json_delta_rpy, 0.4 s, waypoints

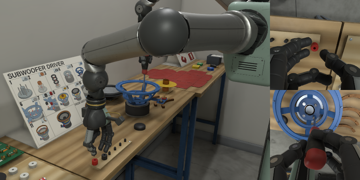R 505 -21 1115, -7 -2 -100, 23 -97 1, 26, tips 0 -23 145, 23 2 141, 0 21 146, -23 4 144. L 431 465 922, -1 0 -100, 1 100 0, 18, tips 0 18 145, 23 -15 147, 0 -17 146, -23 20 108. Base. Camera -15 1076 1380, 43 -84 -32, -88 -47 3

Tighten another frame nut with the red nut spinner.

{"right": {"position": {"x": 1.6, "y": -1.8, "z": -1.4}, "rotation": {"roll": 0.0, "pitch": 0.1, "yaw": -52.3}, "grip": 0.09, "thumb": {"thumb_x": 0.0, "thumb_y": 9.3, "thumb_z": -2.9}, "index": {"index_x": 0.0, "index_y": 1.2, "index_z": 0.5}, "middle": {"middle_x": 0.0, "middle_y": -10.0, "middle_z": -3.2}, "ring": {"ring_x": 0.0, "ring_y": -3.0, "ring_z": -1.3}}, "left": {"position": {"x": -0.2, "y": 0.1, "z": 0.1}, "thumb": {"thumb_x": 0.0, "thumb_y": 0.1, "thumb_z": -0.1}, "index": {"index_x": 0.0, "index_y": 0.3, "index_z": -0.1}, "middle": {"middle_x": 0.0, "middle_y": -0.1, "middle_z": 0.0}, "ring": {"ring_x": 0.0, "ring_y": -0.2, "ring_z": -0.2}}, "base": {"forward": 0.1, "left": -0.1, "turn_left": 0.0}}
